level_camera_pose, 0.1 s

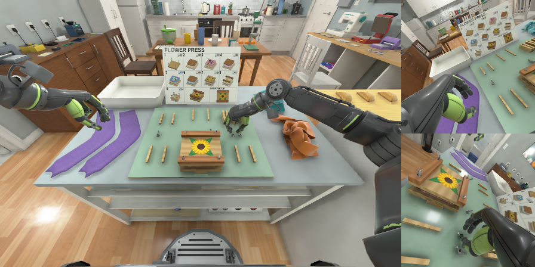R 148 408 415, 0 100 0, -97 0 26, 16, tips 15 32 123, 24 63 125, 6 63 125, -10 40 65, -22 39 59. L -310 275 314, 27 96 0, 1 0 -100, 24, tips 15 -28 124, 24 -67 125, 6 -67 125, -10 -40 67, -22 -39 60. Base. Head 0 46. Camera 1255, 0 72 70, 100 0 0
R537602354500600500403500526016t500500500i500500500m500500500r500500500l500500500 L422569329527596500501500400024t500500500i500500500m500500500r500500500l500500500 B500500500 E500500

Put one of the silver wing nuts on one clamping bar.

R536605354500600500403500524010t500504500i500498500m500498500r500500497l501500497 L422569328527596500501500400024t500501500
